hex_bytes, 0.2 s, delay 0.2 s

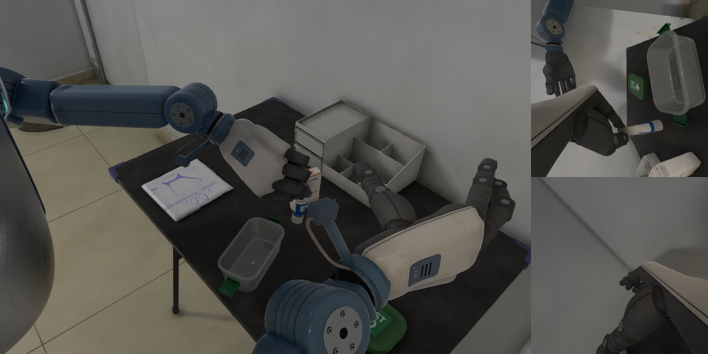R 218 371 439, 20 9 98, 97 -12 -19, 136, tips 21 -15 175, 30 148 177, 6 149 178, -18 150 173, -40 147 146. L 75 580 637, 74 60 29, -38 1 93, 0, tips 21 -52 176, 23 -75 179, 9 -62 95, -14 -57 85, -30 -58 77. Camera 1454, 0 65 76, 100 0 0

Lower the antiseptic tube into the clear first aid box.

8007FF8018018008000008008008008008008008008008008008008008008008008358036C871FAA869CFFF8008008008008008008007FF7F07FA7FC7F07FD7FB7F4
